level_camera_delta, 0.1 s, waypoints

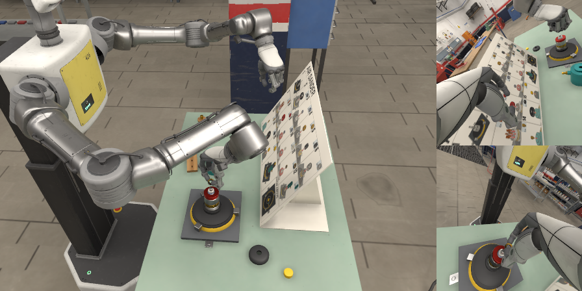R -55 751 688, -13 99 -10, -67 -1 74, 3, tips 17 37 122, 19 63 123, 7 49 68, -11 47 60. L 150 656 1045, 0 100 0, -42 0 91, 15, tips 16 -29 122, 18 -72 124, 7 -47 80, -11 -44 71. Base. Camera 910, -3 66 75, 100 4 0

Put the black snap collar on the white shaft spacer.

R497508495500500501497t501511495i501492497m500499501r500500500 L500500500499500500499t500500500i500500500m500500500r500500500 B500500500
